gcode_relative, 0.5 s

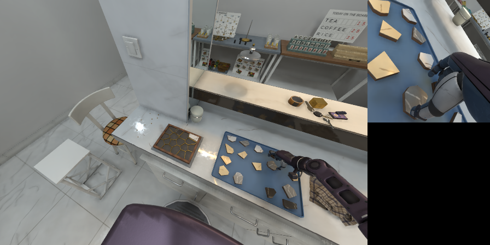R 532 -310 47, 3 1 -100, 81 59 2, 40, tips 12 3 104, 13 75 106, 5 37 62, -8 34 55, -17 32 50. Base. Camera 119 27 688, 56 25 -79, 41 -91 0

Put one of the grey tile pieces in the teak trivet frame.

G91 G1 X-4.3 Y-9.7 Z-5.8 A0.2 B0.1 C-0.4 S40.0
